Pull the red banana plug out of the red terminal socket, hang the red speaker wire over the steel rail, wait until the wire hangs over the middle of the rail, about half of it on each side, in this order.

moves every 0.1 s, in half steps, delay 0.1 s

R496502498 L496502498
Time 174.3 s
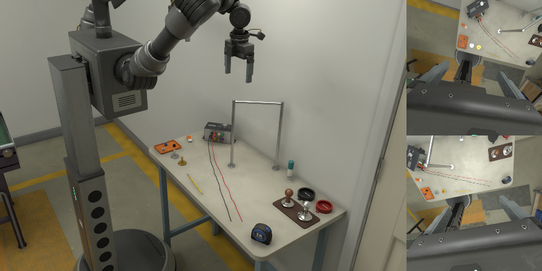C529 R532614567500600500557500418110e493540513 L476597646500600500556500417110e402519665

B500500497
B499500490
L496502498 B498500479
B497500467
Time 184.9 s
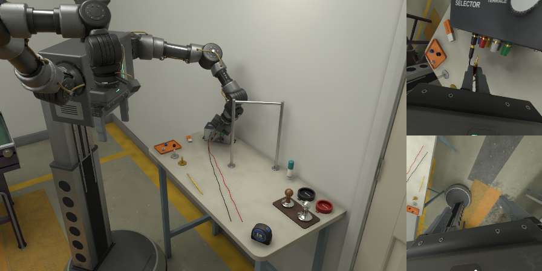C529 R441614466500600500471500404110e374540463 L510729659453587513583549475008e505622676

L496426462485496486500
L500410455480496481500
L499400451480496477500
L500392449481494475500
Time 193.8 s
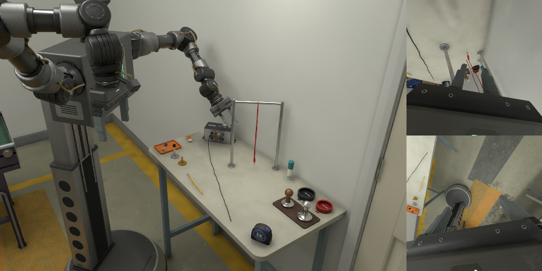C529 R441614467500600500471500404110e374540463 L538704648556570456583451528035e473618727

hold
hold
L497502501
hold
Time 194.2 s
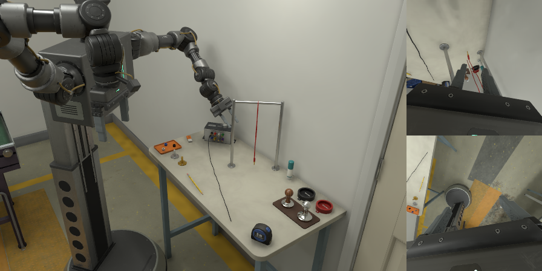C529 R441614467500600500471500404110e374540463 L538704648556570456583451528035e474619727

hold
hold
hold
hold
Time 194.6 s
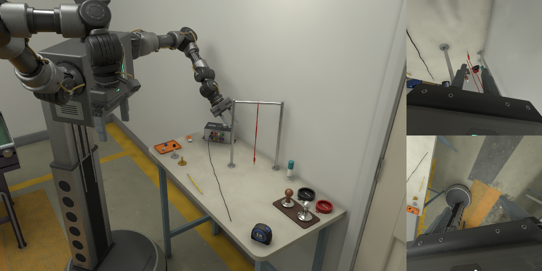C529 R441614467500600500471500404110e374540463 L538704648556570456583451528035e474619727

hold
hold
hold
hold
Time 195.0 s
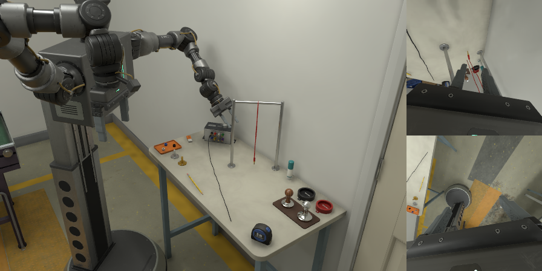C529 R441614467500600500471500404110e374540463 L538704648556570456583451528035e474619727

hold
hold
hold
hold
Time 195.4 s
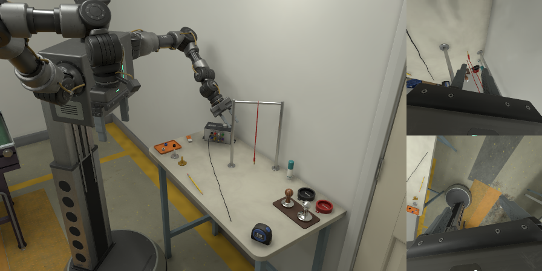C529 R441614467500600500471500404110e374540463 L538704648556570456583451528035e474619727

hold
hold
hold
hold
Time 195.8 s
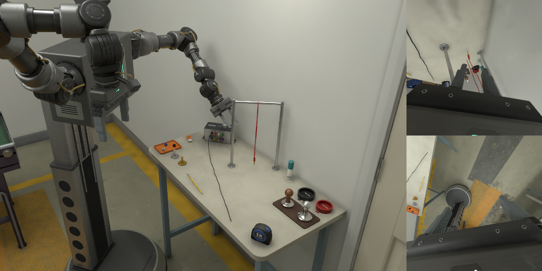C529 R441614467500600500471500404110e374540463 L538704648556570456583451528035e474619727

hold
hold
hold
hold
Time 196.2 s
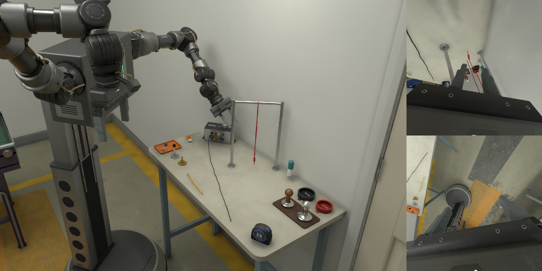C529 R441614467500600500471500404110e374540463 L538704648556570456583451528035e474619727

hold
hold
hold
hold
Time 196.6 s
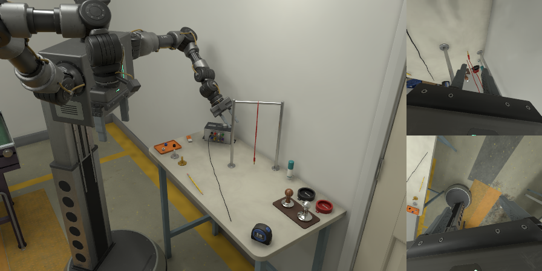C529 R441614467500600500471500404110e374540463 L538704648556570456583451528035e474619727

hold
hold
hold
hold
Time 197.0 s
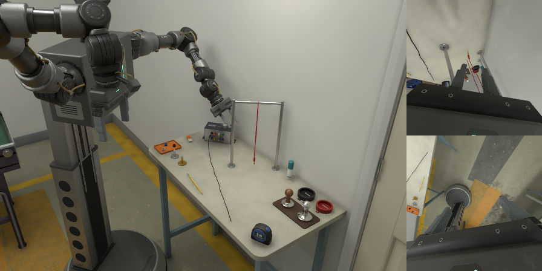C529 R441614467500600500471500404110e374540463 L538704648556570456583451528035e474619727

done
